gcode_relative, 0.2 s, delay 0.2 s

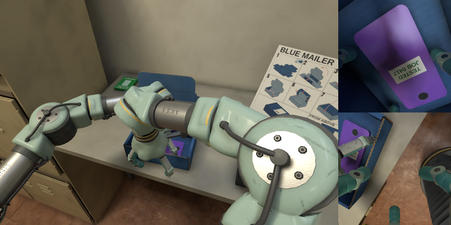R 467 -42 123, 21 1 -98, -98 1 -21, 77, tips 0 -46 146, 41 23 147, -40 23 147. L 591 4 16, 0 0 -100, 100 7 0, 118, tips 0 64 147, 58 -33 146, -62 -35 146. Base. Camera 136 -226 615, 71 29 -64, 34 -94 -5

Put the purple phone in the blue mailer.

T1 G91 G1 X0.0 Y0.0 Z0.0 A0.0 B0.0 C0.0 S76.8
T2 G91 G1 X0.6 Y0.5 Z41.7 A0.0 B0.0 C0.0 S81.0
T2 M100 (thumb) 0.0 -8.4 -0.2
T2 M100 (index) -13.3 7.7 0.7
T2 M100 (middle) 14.6 9.0 1.2
